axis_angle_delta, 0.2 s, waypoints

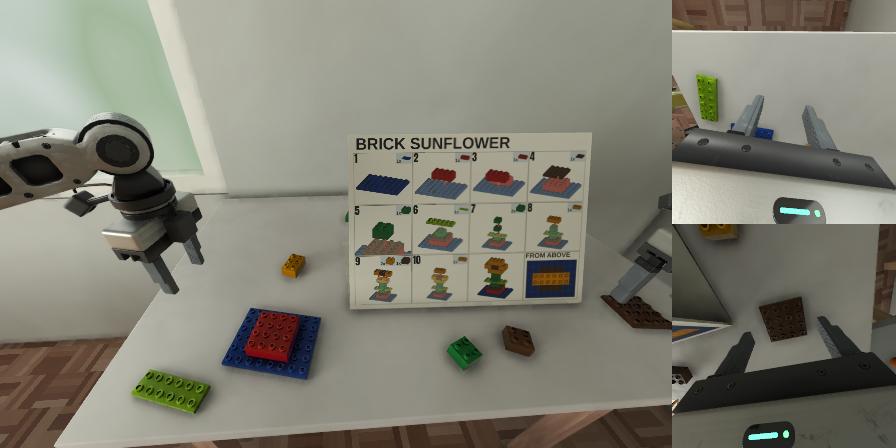R 447 -484 786, 0 0 -100, 7 -100 0, 88. L 382 292 819, 1 0 -100, 100 -5 1, 55. Base. Camera 128 10 1109, 82 9 -57, 11 -99 0

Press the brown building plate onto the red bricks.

right position: 0.0 -0.1 -2.0; rotation: 0.08 1.00 -0.02 0.1
base: 0.0 0.0 0.0
